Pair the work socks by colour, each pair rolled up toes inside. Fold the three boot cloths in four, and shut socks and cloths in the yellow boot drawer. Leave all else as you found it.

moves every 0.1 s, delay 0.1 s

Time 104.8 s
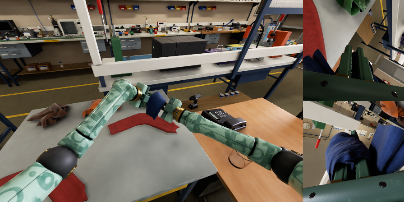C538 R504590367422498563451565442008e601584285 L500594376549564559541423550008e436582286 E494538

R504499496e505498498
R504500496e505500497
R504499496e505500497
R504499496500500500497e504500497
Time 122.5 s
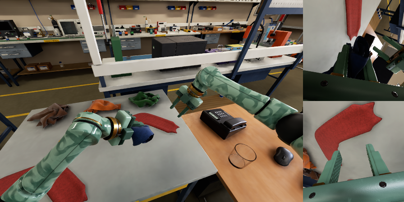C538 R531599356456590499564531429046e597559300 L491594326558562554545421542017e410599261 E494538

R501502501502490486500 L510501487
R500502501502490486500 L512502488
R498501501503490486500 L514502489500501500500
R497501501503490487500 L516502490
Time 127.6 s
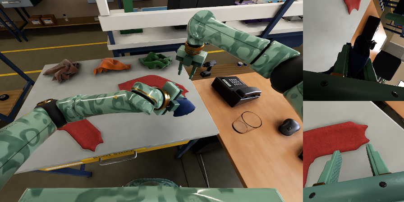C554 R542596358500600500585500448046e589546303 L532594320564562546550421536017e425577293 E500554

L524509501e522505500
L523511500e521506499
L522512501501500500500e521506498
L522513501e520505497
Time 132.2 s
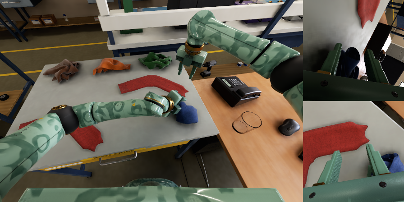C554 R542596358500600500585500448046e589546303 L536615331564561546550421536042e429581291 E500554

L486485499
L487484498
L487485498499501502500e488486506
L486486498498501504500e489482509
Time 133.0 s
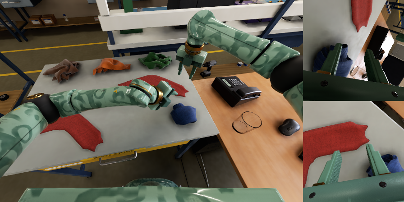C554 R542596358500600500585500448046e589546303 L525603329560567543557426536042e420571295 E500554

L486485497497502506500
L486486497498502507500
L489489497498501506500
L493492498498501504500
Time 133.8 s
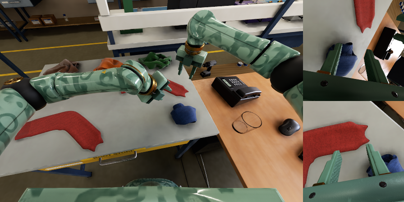C554 R542596358500600500585500448046e589546303 L517595328552577537567436538042e416560299 E500554

R499499498 L479501510498501505500
R499500498 L468501516496502507500
R499501497 L461502520494502509500
R500503497 L457503522494502511500
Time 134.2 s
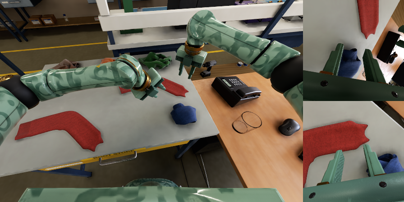C554 R542596358500600500585500448037e589546303 L506596333547582533573443539037e409555298 E500554

R500504497 L457503523494502512500
R500504497 L458503523493502512500
R500505498 L459504524492502512500
R500507498 L460505525492503513500
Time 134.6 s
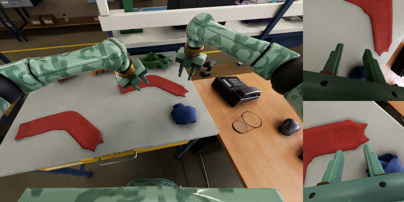C554 R542597357500600500585500448037e590547302 L490598342534591524581458541037e406550297 E500554

R500510498 L461507526492503514500
R500515499500500501500 L465513525493503514500
R500521499 L469520524493504513500
R500527499 L474528522493504512500
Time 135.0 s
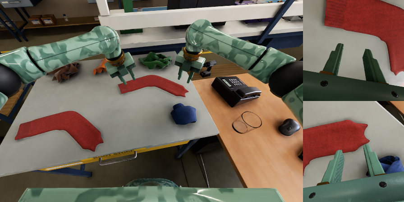C554 R542603356500600500585500448037e590551302 L471603355515598510590482540037e411547301 E500554

R500530500 L479534519494504511500
R500525500 L486530513496503508500
R500518499 L492521508498502505500
R499509499 L496511504499501503500
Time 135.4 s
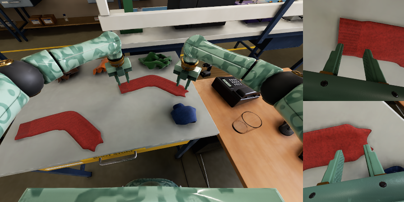C554 R542614356500600500585500448037e588556301 L464614361503600501593497536037e419550303 E500554

hold
hold
hold
R501502499 L500503499
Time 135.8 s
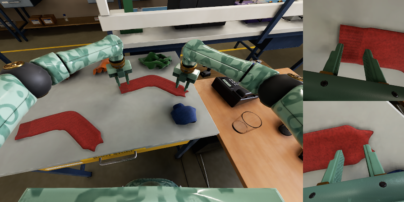C554 R542617356500600500585500448037e588558300 L463617363500600500594500535037e422552303 E500554

R501506499 L500506500
R501510499 L500509500501500500500
R500511499500499499500 L501511500
R500509499 L500510499
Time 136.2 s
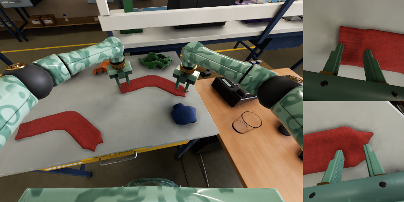C554 R542619356500600500585500448037e588559300 L463620363500600500593500535037e422553303 E500554

R500506500 L500506499
hold
R500501499
L500500500500500501500
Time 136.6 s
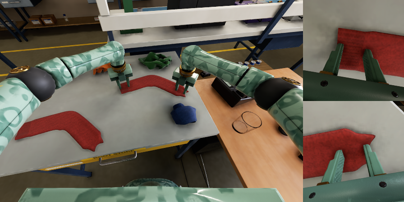C554 R542622356501600500586499449036e587560300 L463623363500600501594500535037e423555303 E500554

hold
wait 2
L500501500
R500502499
L500501500
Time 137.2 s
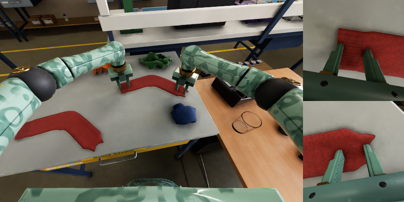C554 R542622356500600500586500448036e587560300 L463623363499600501594500535037e424555303 E500554

L500502500
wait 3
R500502500500500500493 L500502500500500500493
hold
R501503499499500500493 L500502499500500500493
R501502499
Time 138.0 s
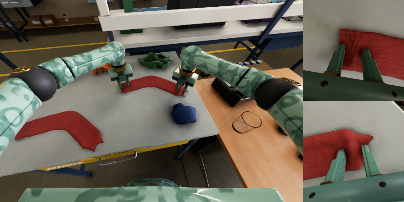C554 R542622356500600501586500448030e587561300 L463623363499600501593501536030e424555303 E500554

R501502499500500499493 L500503500500500500493
hold
R501503500499500500493 L500502499500500500493
R501502500499500500500
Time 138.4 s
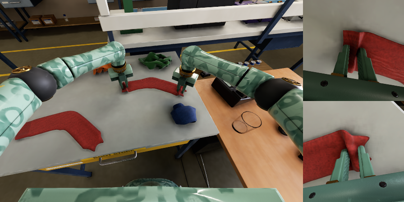C554 R542622356500600500586500448010e587561300 L463623363499600501593500536010e424555303 E500554

R501502499500500499496 L500503500500500500497
hold
R501503500500500500497 L499502499500500500497
hold
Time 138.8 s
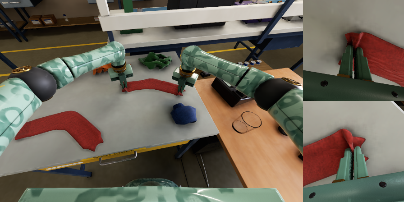C554 R542622356500600500586500449003e587561300 L463623363499600501593500535004e424555303 E500554

hold
R501502500 L500503500
hold
hold
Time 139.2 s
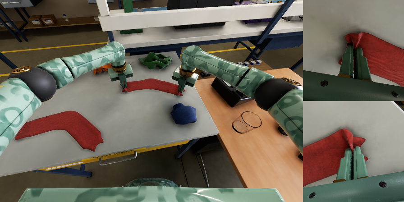C554 R542622356500600500586500449003e587561300 L463623363499600501593500536004e424555303 E500554

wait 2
R500494500 L502494500
R499485501 L504485500
R497474501 L506474499
R494467499499501499500 L507466497499500499500
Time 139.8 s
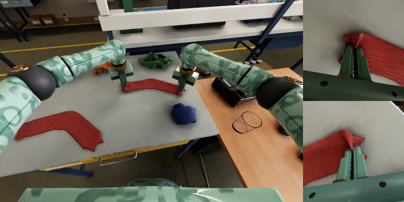C554 R542619356500600500586500449003e588559300 L464620363499600501593500536004e423553303 E500554

R487469496 L504468493499501499500
R479475492500501500500 L498474489
R474482486500502500500 L490482485499501500500
R472487481 L484488481499502500500
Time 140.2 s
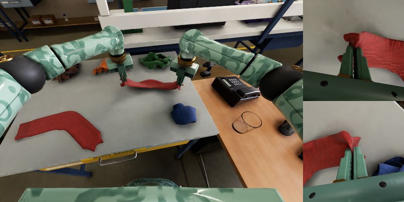C554 R536607355501600500585499447003e586552303 L465607360500600501594500535004e420547304 E500554

R472492477499501500500 L479492480
R472494476 L476494479499501500500
R472496475500501500500 L474496479499501500500
R472496475 L473497479
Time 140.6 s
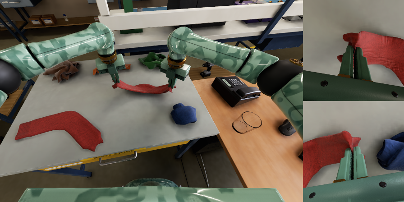C554 R522603344501600500584499446003e582549305 L455603351500600500594500533004e404544297 E500554

R472496475499501500500 L472497479499501500500
R473497474499501500500 L471498479
R474498474 L471499479500501500500
R474498474500501500500 L471499479500501500500
